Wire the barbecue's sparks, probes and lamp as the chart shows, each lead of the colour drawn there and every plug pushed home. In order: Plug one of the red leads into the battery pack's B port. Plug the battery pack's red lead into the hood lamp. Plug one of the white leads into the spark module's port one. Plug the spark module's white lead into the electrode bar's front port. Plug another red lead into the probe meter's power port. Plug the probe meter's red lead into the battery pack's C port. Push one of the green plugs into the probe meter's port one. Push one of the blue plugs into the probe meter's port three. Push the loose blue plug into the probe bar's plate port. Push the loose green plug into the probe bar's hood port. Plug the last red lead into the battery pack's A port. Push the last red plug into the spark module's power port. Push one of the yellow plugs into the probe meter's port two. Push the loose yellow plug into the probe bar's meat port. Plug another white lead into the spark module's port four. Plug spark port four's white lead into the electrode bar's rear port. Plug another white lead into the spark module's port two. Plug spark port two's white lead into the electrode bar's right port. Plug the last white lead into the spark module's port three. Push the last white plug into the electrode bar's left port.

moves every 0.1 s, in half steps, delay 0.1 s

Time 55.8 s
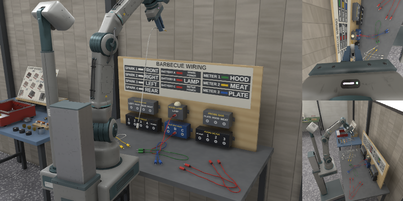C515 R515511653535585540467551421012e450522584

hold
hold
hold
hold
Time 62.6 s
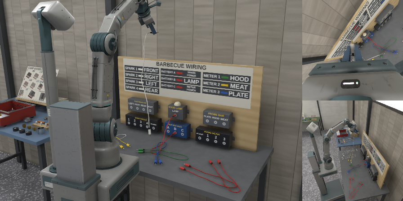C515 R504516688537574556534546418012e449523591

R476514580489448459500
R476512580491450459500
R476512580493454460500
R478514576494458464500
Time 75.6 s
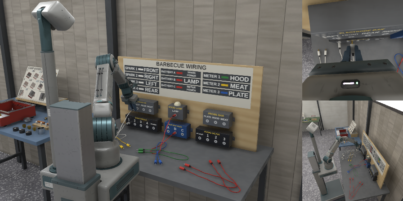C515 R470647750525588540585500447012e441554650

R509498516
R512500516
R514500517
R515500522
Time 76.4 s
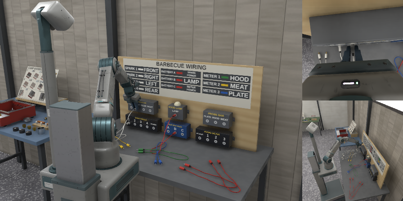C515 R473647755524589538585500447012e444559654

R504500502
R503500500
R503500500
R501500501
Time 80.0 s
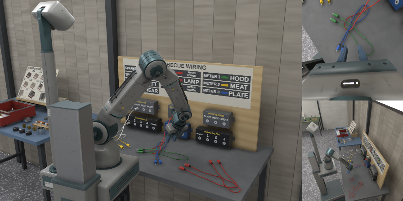C515 R527659635473585545586500552032e502543565

R574524392501470501500
R565528400500472500500
R555532415500476500500
R534538449500482500500
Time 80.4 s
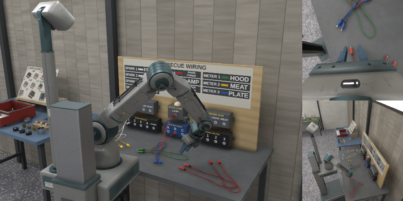C515 R541665612463584539572500569032e509552555

R513540476500490500500
R500530494
R497520503
R497512506
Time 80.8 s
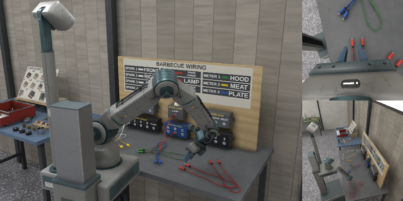C515 R544672607460584537568500574032e515560552

R498506504
R499502501
hold
hold
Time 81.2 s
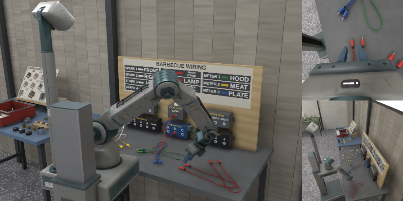C515 R544673608460584536568500574032e515560552

R499502501
R491516505
R486532511499498499500
R481546515
R480550516
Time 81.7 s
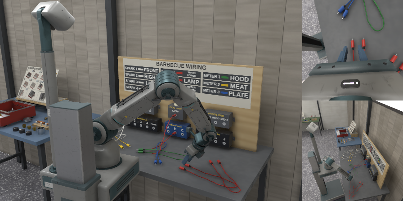C515 R542676609461585536567500574032e517562553

R483542511
R488530508
R494518505
R497510503
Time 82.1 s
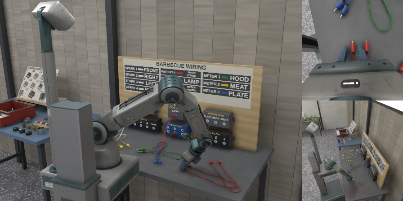C515 R539685611461585536567500574032e521567554

hold
hold
hold
R500500500500500500468
hold
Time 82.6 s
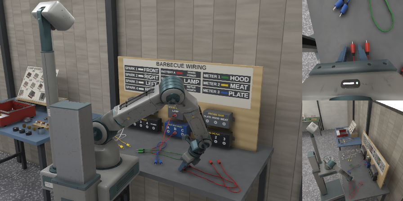C515 R538687612461585535567500574032e521567554

hold
hold
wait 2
R503478497
R507452496500502500500
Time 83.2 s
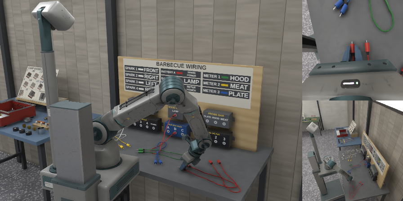C515 R538687612461585535567500574013e521567554

R511422503500510500500
R515400513500518500500
R516386532500532500500
R517380550500544500500
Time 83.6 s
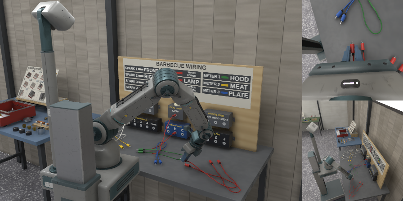C515 R541672612464585538572500569013e513557554

R520386569501552501500
R524400584501556501500
R531426603500558503500
R533452617500558500500
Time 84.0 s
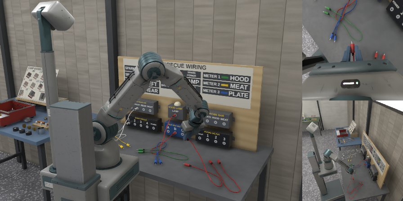C515 R546648626480585549592500539013e499542561

R537490624500558500500
R537524621500558500500
R535564607500558500500
R528594589501558499500
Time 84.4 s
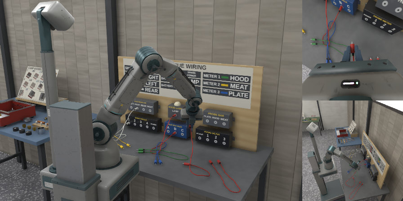C515 R553644652501585552600501497013e499540576

R522614570501556499500
R521620560499552499500
R528602565499540499500
R536578570499528499500
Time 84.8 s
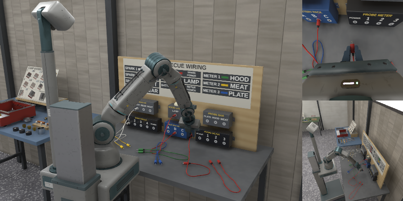C515 R559665669522585548591501458013e509549595

R536546559499516499500
R530524546
R520508530
R512506519
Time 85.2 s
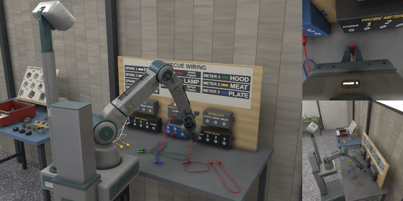C515 R565676682529585544584500446013e511559613

R508502512
R505502506
hold
hold
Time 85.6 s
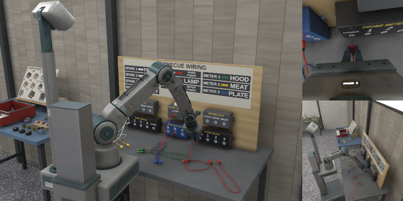C515 R568677685529585544584500446013e511561616

hold
hold
hold
R504502504501500501500
R507504510
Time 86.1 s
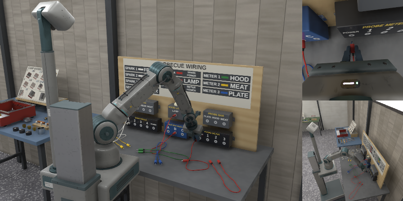C515 R568677685529585544584499446013e511561616

R509504513
R508500514
R508500514
R508500514500502500500
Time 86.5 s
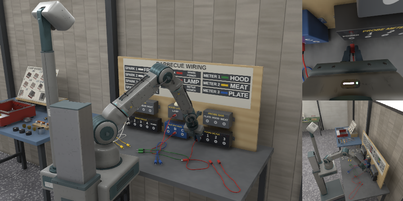C515 R569678687528585545584500446013e512563618

R509500516
R509498516
R512500519
R514500520
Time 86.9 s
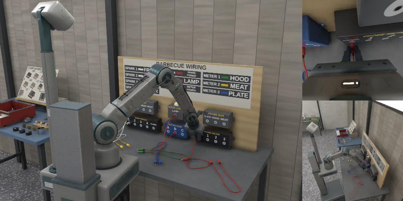C515 R571678690528585544584501446013e511564621

hold
hold
R504500504
R500500500
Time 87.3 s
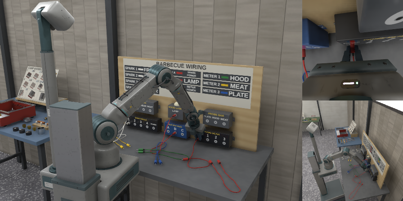C515 R572678691528585544584501446013e511565622

R499500499
hold
hold
R499500499500500500519
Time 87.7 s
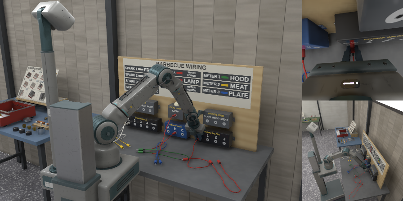C515 R572678691529585545584500446013e511564621

hold
hold
hold
R497490494500498500500
R492474486
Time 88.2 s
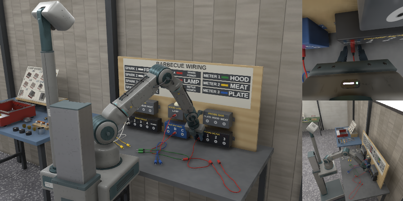C515 R571678691529585545584500446032e511564621

R486458464500490500500
R478452438500476500500
R476456410500460500500
R475464392500446500500e526476364
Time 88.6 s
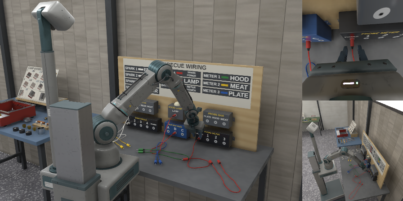C515 R568670684525585547588500453032e511557611

R475470383501436501500e521488362
R474472379501430501500
R474472373500428500500
R473472372500428500500
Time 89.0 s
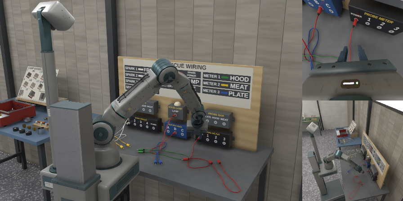C515 R563664659503585553600500494032e515554583

R474472373500430500500
R474474373501430501500
R474478382501434501500
R475490397500442500500
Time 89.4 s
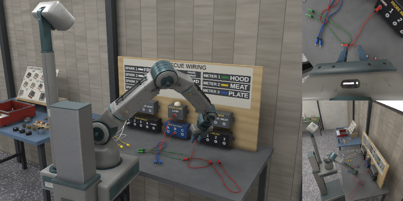C515 R557658632477585547590500544032e513554565

R478504424500454500500
R482520457499470501500
R485528481499484501500
R489524497
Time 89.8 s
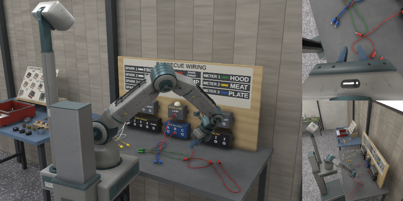C515 R553658616463585537571500571032e513555558

R494516503500498500500
R497510503
R499506501
hold
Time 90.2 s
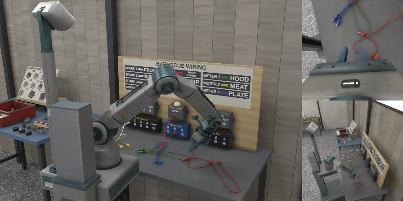C515 R551662616461585536568500573032e515557558

hold
hold
R503502509500488500500
R504502521500474500500
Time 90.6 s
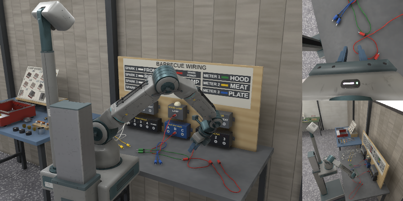C515 R551662616461585536568500574032e515557558

R506506536500458500500
R507506546500446500500
R510508551500438500500
R510508554500436500500
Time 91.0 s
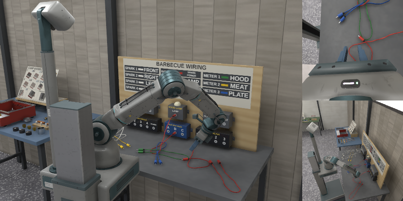C515 R553663624451585521540500592032e521563566

R508510553501436499500
R507512551501436499500
R504520545500442500500
R500528538499450499500
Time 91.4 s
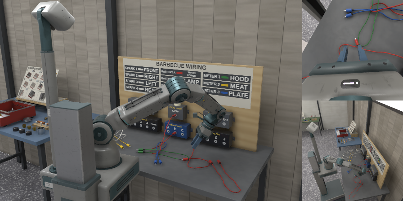C515 R554666635447585497493500600032e528573581

R494532522500468500500
R490530510501484499500
R493524501
R494516500
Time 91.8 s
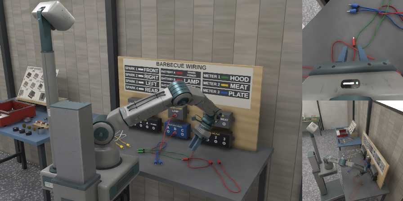C515 R553672639449585486473500596032e531580590

R496510498500500500500
R496506498
hold
hold
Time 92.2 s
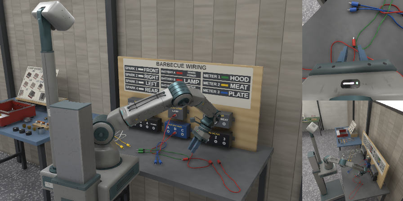C515 R552674639449585486472500596032e531580590

hold
R490514498500500500490
R480530499
R473544498
R472546496500498500500
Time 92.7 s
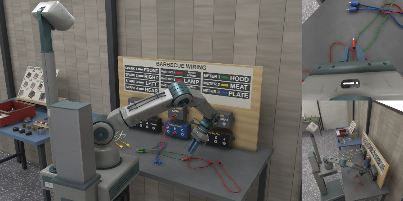C515 R550677639449585485473500596022e531581590

R477538496
R487528498
R493518498
R496508498
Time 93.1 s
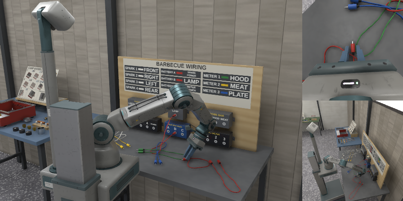C515 R546686638449585485472500596022e532583590

R500502500
hold
hold
R500500500500500500478
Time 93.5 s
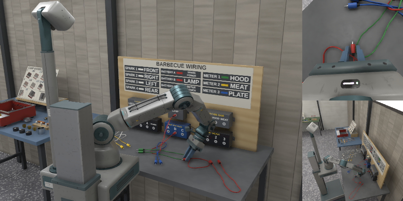C515 R545687638449585485472500596022e533584590

hold
hold
hold
hold
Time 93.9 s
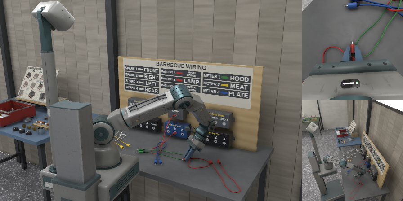C515 R545687638449585485472500596012e533584590

hold
hold
hold
hold
R504480502500502500500
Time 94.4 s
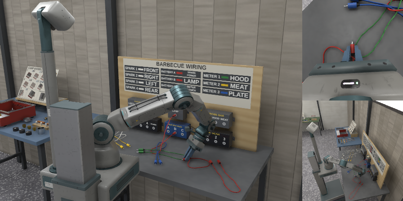C515 R545687638449585485472500596012e533584590

R507456504500504500500
R509426513500518500500
R505410523499536501500
R499412531499554501500
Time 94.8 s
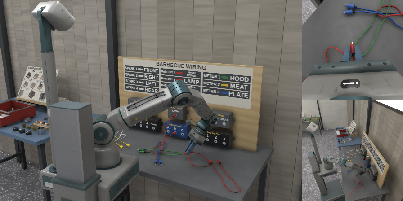C515 R547675640448585490481500598012e531579589

R490428536499566501500
R487440542501570501500
R486448546501570501500
R486456552500570500500
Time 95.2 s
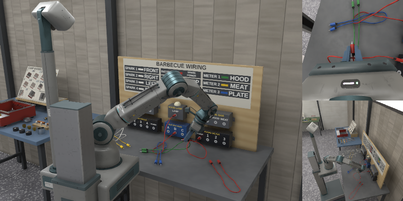C515 R545661648449585515528500596012e525567584

R484466556500572500500
R481476562501572501500
R481486564501570501500
R481496567499570501500
